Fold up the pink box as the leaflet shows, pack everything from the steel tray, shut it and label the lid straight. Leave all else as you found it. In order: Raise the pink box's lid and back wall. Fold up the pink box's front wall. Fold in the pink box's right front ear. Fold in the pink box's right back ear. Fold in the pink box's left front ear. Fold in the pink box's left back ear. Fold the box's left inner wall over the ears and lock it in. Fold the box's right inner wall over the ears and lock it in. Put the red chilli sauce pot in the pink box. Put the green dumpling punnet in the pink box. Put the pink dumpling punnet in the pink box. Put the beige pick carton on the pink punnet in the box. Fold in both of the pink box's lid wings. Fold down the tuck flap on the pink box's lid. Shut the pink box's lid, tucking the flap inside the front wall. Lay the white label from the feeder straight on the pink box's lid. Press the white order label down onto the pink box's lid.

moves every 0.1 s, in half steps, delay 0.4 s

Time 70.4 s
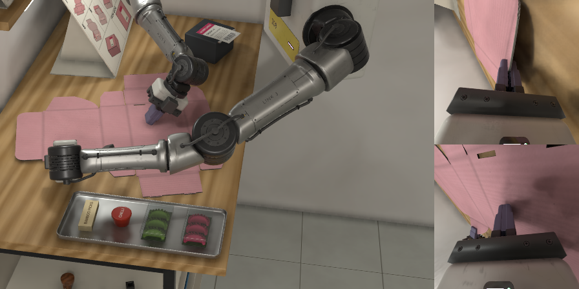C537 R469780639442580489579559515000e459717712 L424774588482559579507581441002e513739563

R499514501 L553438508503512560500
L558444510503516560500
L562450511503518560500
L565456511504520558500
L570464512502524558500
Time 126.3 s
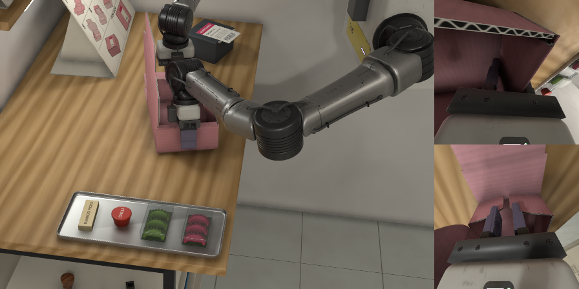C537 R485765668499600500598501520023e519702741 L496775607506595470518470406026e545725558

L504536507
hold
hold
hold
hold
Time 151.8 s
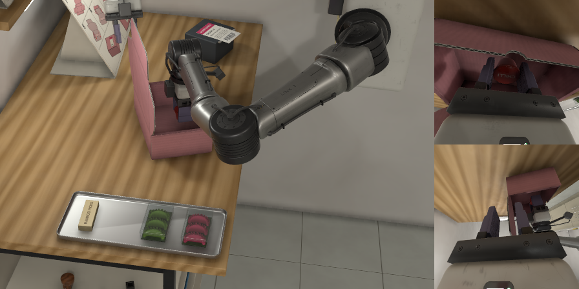C537 R452741674514589457596497526032e519703730 L492772635499600500527500404044e522730559

hold
L500500500
L500500500500500500528
hold
hold
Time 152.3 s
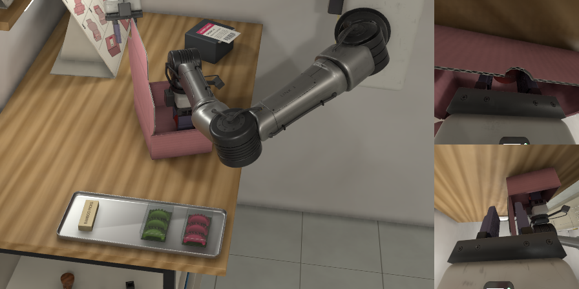C537 R452741674514589457596497526032e519703730 L492778635499600500527500404044e523731559

hold
hold
hold
hold
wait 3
L500494500
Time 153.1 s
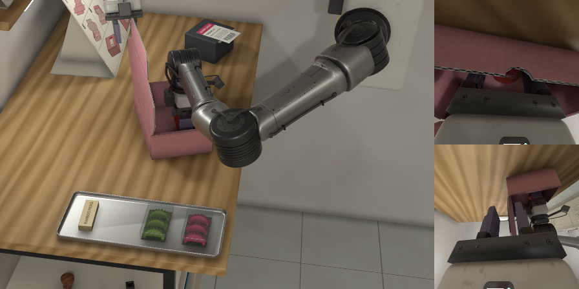C537 R452741674514589457596497526032e519703730 L492778635500600500527500404072e523732559

L500458500
L500420500
L500400494500504500500
R500500500 L502404485500512500500
L509428448500536500500
L517456412499562499500
L524482386499580499500
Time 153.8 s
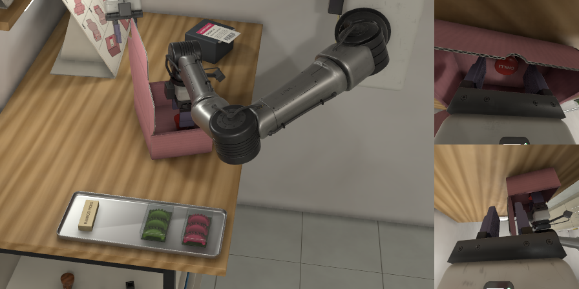C537 R452741674514589457596497526032e519703730 L492770635499600500527500404072e522728558

L524496381500584500500
L524504381500586500500
L522504382499586499500
L521504381499586499500
L517504379500586500500
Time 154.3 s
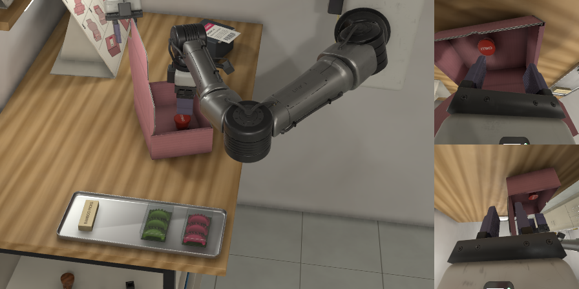C537 R452741674514589457596497526032e519703731 L495754618499600500487500401072e530719545

L504510377499582501500
L489518378499576501500
L470524384500566500500
L457528390500558500500
L448532396499552501500
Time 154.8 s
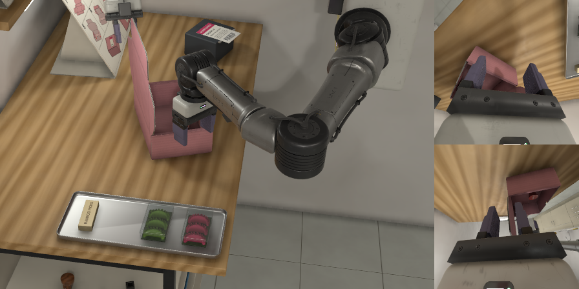C537 R452741674514589457596497526032e519703731 L500755587500600501421500438072e556711527

L445534398499550501500
L444534400497548500500
L448532407499546501500e473508509
L466520442499530501500
L485506478
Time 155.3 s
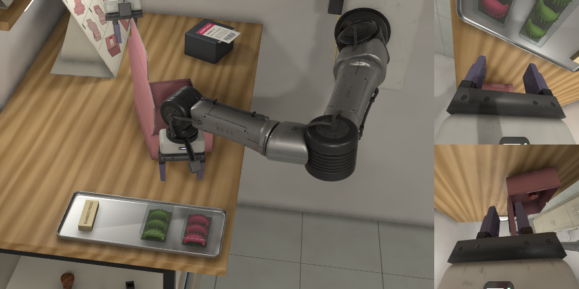C537 R452741674514589457596497526032e519703731 L492761557500600501400500492072e566708522

hold
hold
hold
L499500501
hold
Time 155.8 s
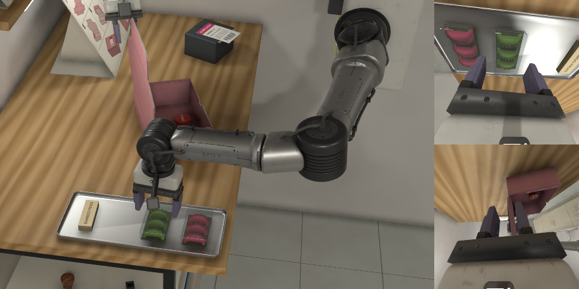C537 R452741674514589457596497526032e519703731 L482767538500600500403500522072e562710524

L497500503
hold
hold
hold
L500522500500500500503
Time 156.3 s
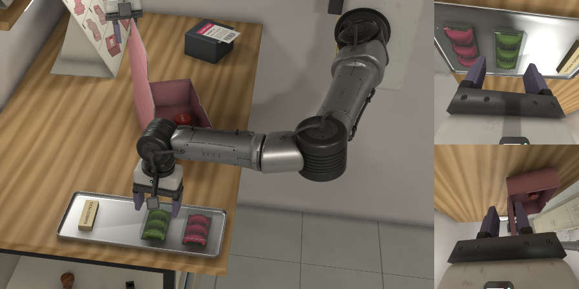C537 R452741674514589457596497526032e519703731 L482767539500600500403500522072e562710524

L500542500
L500548500
L499538501
L500520500
hold
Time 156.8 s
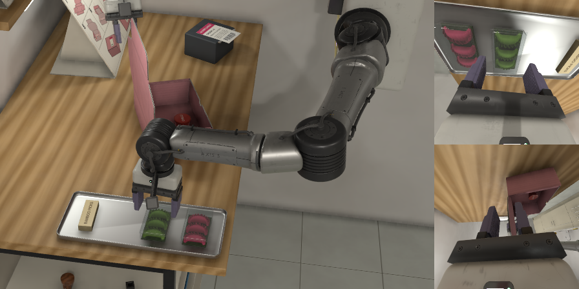C537 R452741674514589457596497526032e519703731 L482768539500600500402500522072e561710524

L501500499
hold
hold
hold
hold
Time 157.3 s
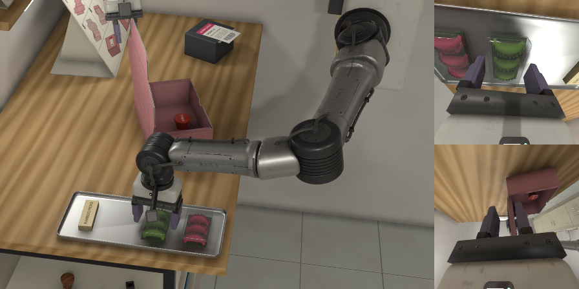C537 R452741674514589457596497526032e519703731 L482776539500600500402500522075e560712525

hold
hold
L501500499500500500478
hold
hold
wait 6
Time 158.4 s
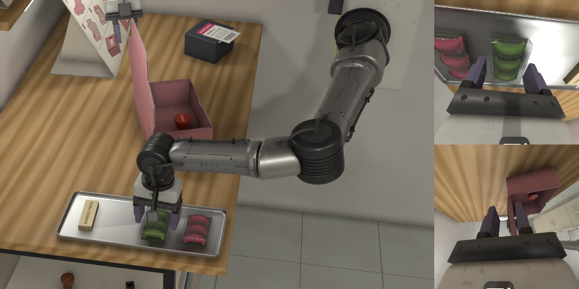C537 R452741674514589457596497526032e519703731 L482776539500600500402500522066e561712525

hold
L500500500500500500490
hold
L500480500
L500442500
L500412503500498500500
L504404510500494500500
L520420536501478499500
L542444575501454499500
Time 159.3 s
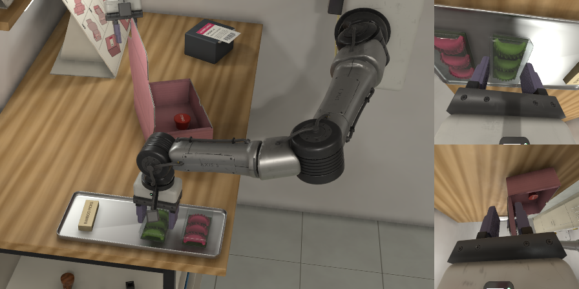C537 R452741674514589457596497526032e519703731 L482775539500600500403500522059e561712524

L557468607501434499500
L565488622501424499500
L559498630501420499500
L545500635501420499500
L519500637501422499500e434516525
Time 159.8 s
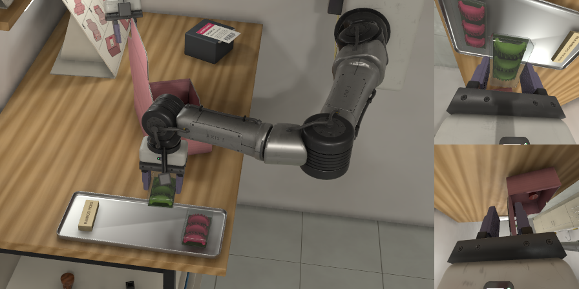C537 R452741674514589457596497526032e519703731 L485755544500600500401500511058e565707523

L494502636501426499500e407526544
L473500633501430499500e391532559
L460502631501432499500e388534570
L455500628501434501500e390530581
L456500627501434501500e398522587
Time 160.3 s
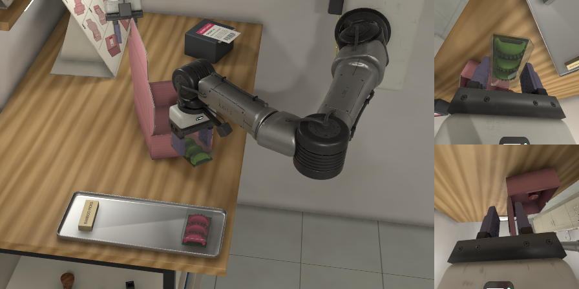C537 R452741674515589457596497526032e519703731 L499753580500600500421500439058e559709525

L456500627500434500500e402520600
L455500628500434500500
L456504624501436501500
L458512617501438501500
L468532589500452500500
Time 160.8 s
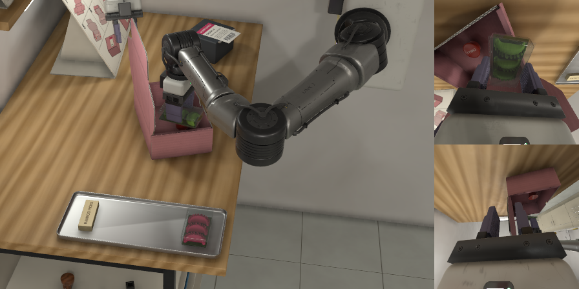C537 R452741674515589457596497526032e519703731 L491753610500600500464500407058e531716544

L485560546500476500500
L497574511
L502568496
L499556496
L499548499e506516497
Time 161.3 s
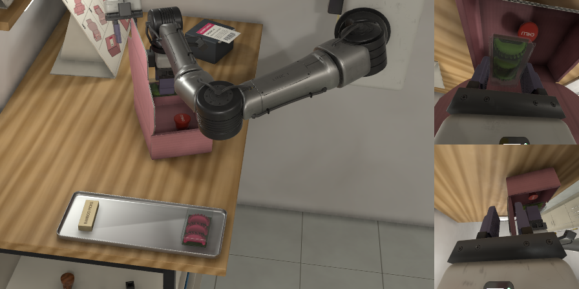C537 R452741674514589457596497526032e519703731 L479756644500600500524500403058e513722571

L500540500
L500530497
L499518499
L500508500
hold
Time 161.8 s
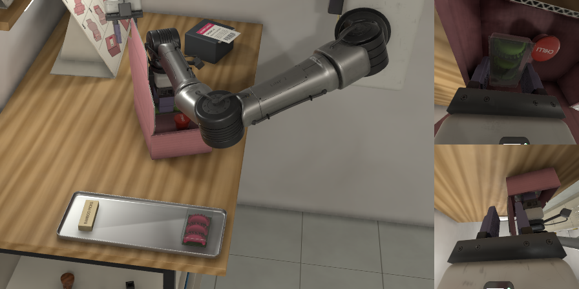C537 R452741674514589457596497526032e519703731 L478772646500600500527500404058e514730572

hold
hold
L500500500500500500510
L500500500500500500509
hold
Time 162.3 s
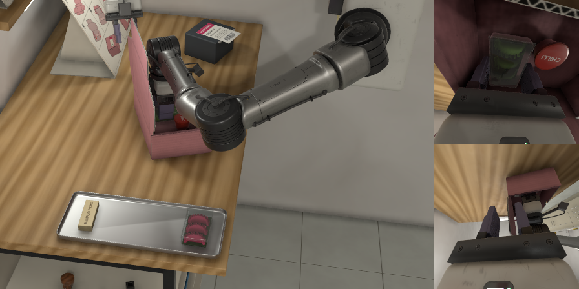C537 R452741674514589457596497526032e519703731 L479776646500600500527500404058e515731572

hold
hold
hold
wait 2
L500478500
L500436500
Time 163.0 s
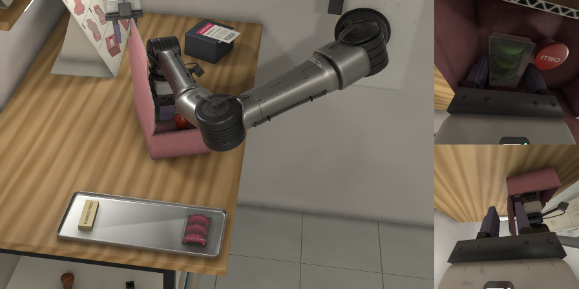C537 R452741674514589457596497526032e519703731 L479776646500600500527500404067e515731572

L500406494500502500500
L504398483500508500500
L516420453500526500500
L532454411500550500500e541464417
L545484377500568500500
L550498365499574499500
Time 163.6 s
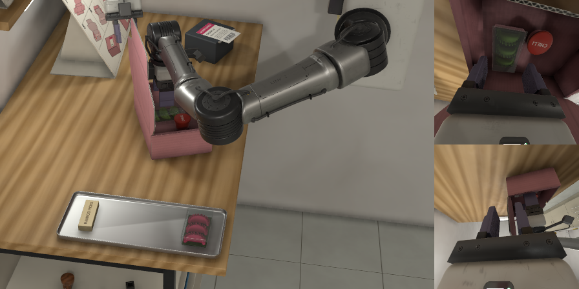C537 R452741674514589457596497526032e519703731 L479763645500600500526500403067e513727572

L548504366499576499500
L547504368499576499500
L548504366500576500500
L549504363500576500500
L544506365499574499500
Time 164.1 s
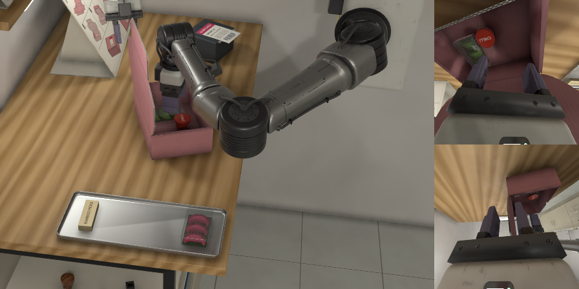C537 R452741674514589457596497526032e519703731 L488754618500600500475500403067e526718550

L537510369499572499500
L528518374500566500500
L520526376500558500500
L512532380499554501500
L507534383499552501500
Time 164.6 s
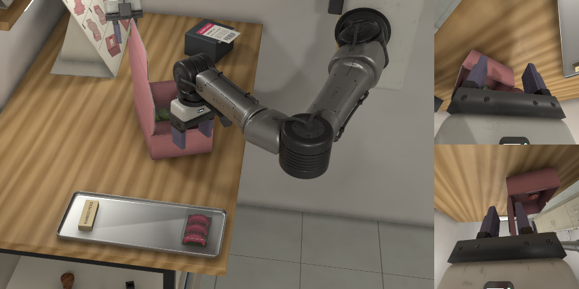C537 R452741674514589457596497526032e519703731 L500755583500600500420500441067e555711527

L505536384500550500500
L504536383500548500500
L504528407499538501500
L502514455
hold
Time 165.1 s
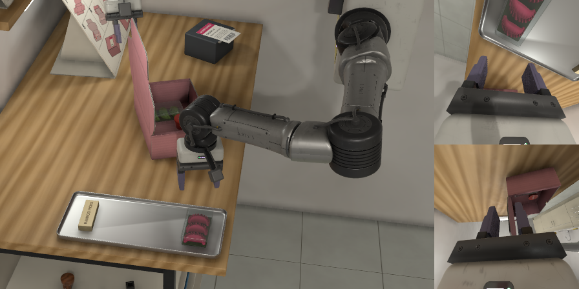C537 R452741674514589457596497526032e519703731 L504763551500600501401500488067e577703519

L498500504
hold
hold
L500520500500502500508
L499542501
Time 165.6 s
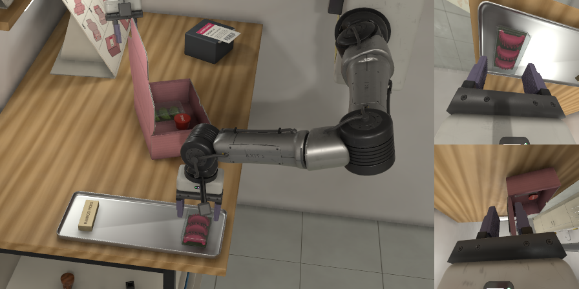C537 R452741674514589457596497526032e519703731 L504767536500600500400500509067e582701518

L499548501
L500538500
L501520499
hold
L500500500
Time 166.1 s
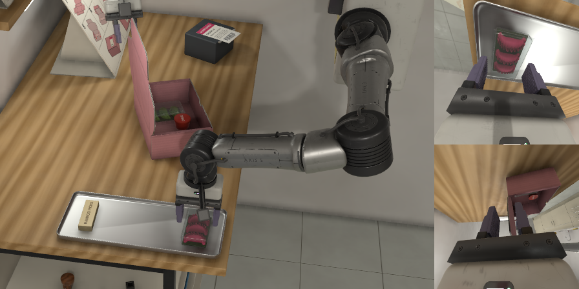C537 R452741674514589457596497526032e519703731 L504773536500600500400500510070e581701519

hold
hold
hold
L500500500500500500478
hold
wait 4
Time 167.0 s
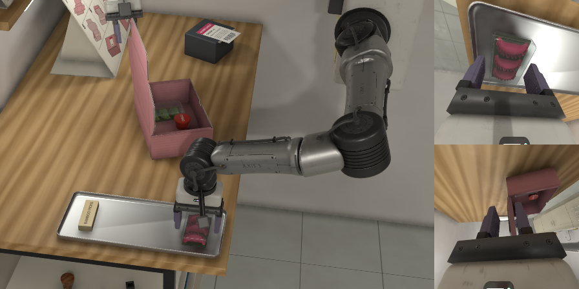C537 R452741674514589457596497526032e519703731 L504776536500600500400500510075e579703519

hold
L500500500500500500492
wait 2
L500482500
L500446500
L500418503500498500500
L500410506500496500500e516492496
L497422530499484499504e504502499
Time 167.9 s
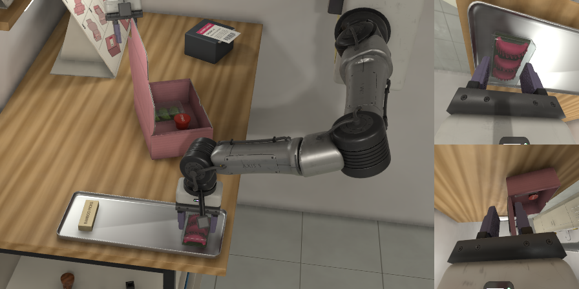C537 R452741674514589457596497526032e519703731 L504776536500600500400500510058e579703519

L496438566500462500500
L495460602501444499500
L493482623501434499500
L491496630501428499500
L487500631500422500500
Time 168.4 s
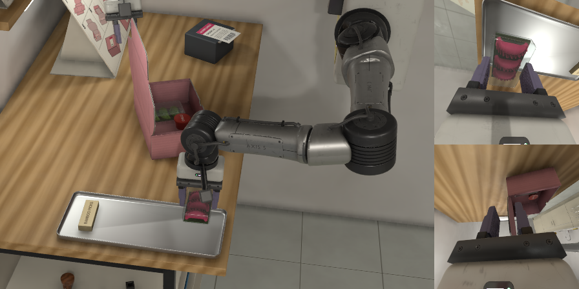C537 R452741674515589457596497526032e519703731 L504758539499600500400499504058e583700518

L480500627500420500500e411532527
L473500622501418499500e404532537
L465500613503418500500e402530547
L463500607501418501500e403530554
L461500603500418500500e404528561
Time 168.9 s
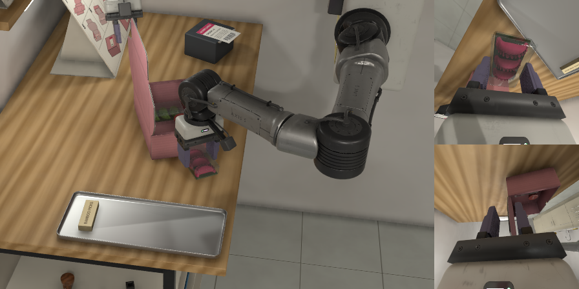C537 R452741674515589457596497526032e519703731 L502753569500600500415499447058e569706521

L459500600500418500500e409524564
L459506597500420500500
L462516592501424501500
L473536568501444501500
L487558533500472500500
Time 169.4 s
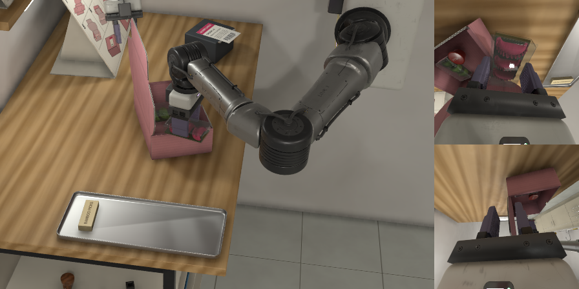C537 R452741674515589457596497526032e519703731 L494753599500600500473500404058e543714534

L498570507
L501564499
L501552499501500501500
L500548500
L499540499
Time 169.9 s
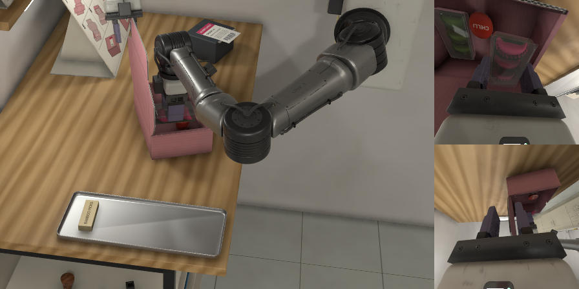C537 R452741674514589457596497526032e519703731 L486760618500600500527500404058e528721549

L500530500
L500518500
L500508500
hold
hold
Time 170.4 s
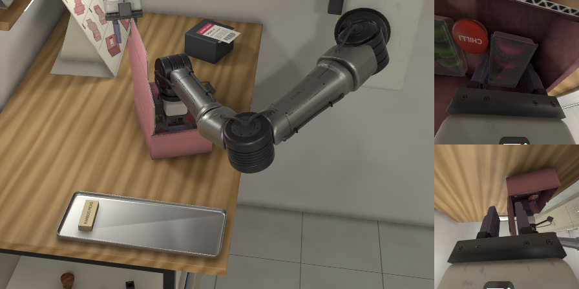C537 R452741674514589457596497526032e519703731 L486774618500600500527500404058e529727549

L500500500500500500505
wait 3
L500476500
L500436500e493468495
L500408494500504500500e493456493
L503400486500512500500e499454487
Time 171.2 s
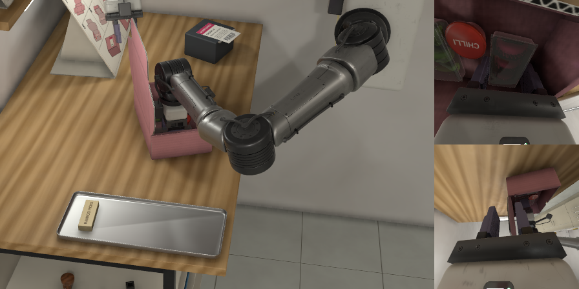C537 R452741674514589457596497526032e519703731 L486777618500600500527500404058e530728549

L514420465501532499500
L528452433499558499500
L538482411499578499500
L540496404500584500500
L538502405500586500500
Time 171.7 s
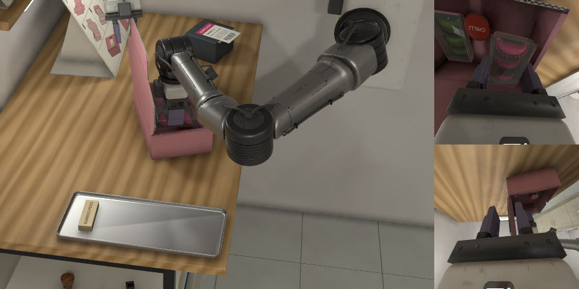C537 R452741674514589457596497526032e519703731 L486758616499600500521500402058e529721547

L535504405500586500500
L526506403499586499500
L506508400499584501500
L473512405499574501500
L437516416500558500500
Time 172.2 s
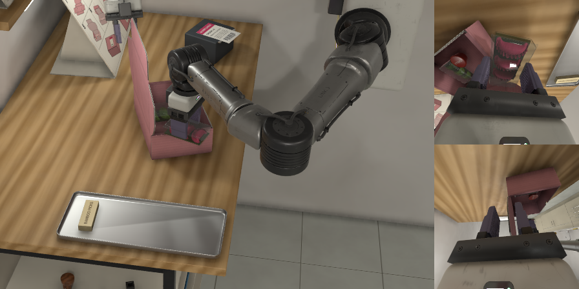C537 R452741674514589457596497526032e519703731 L496754594500600501452500412058e546714532

L408520429500542500500
L395522439499534501500e449516525
L394522443499530501500e438516533
L395520444499528501500e435518538
L396522443499528501500e432516544
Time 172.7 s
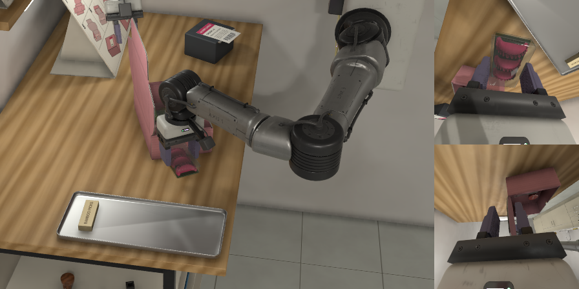C537 R453741674514589457596497526032e519703731 L490757569500600501409501458058e559710525

L394522443499528501500
L398520447499526501500
L407518455499524501500
L420516460497522503500
L447510475497514503500
